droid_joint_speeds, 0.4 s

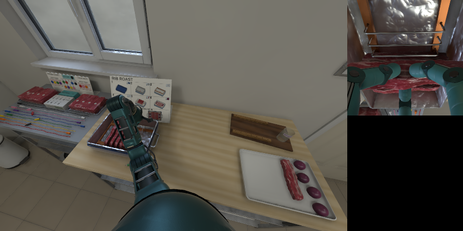R joints -29 41 96 -29 -111 -120, 543 231 135, 6 25 -97, -73 67 13, 21, tips 0 -16 150, 14 8 149, -21 12 152. Torso joints 604. Base. Head 0 47. Camera 110 0 699, 68 0 -73, 0 -100 0

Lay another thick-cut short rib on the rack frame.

[0.30, -0.40, 0.36, 0.65, 0.34, 0.29, 0.96, 0.000, 0.000, 0.000, 0.000, 0.000, 0.000, 0.000, 0.000, 0.000, 0.000, 0.000, 0.000, 0.000, 0.00, 0.00]
